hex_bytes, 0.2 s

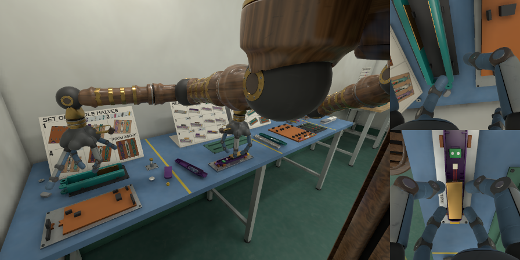R 227 476 842, 0 100 0, 22 0 98, 56, tips 0 -37 179, 38 0 179, 0 38 179, -37 0 179. L -428 424 602, 0 100 0, 93 0 -36, 47, tips 0 33 179, 146 0 157, 0 -33 179, -144 0 159. Base. Camera 1339, 1 39 92, 100 -2 0

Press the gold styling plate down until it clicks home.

7EF812807800800800C8C80087E8007968007FF80279180186D7FD800800800800800800800C21800800800800800800800800800800800800800800800
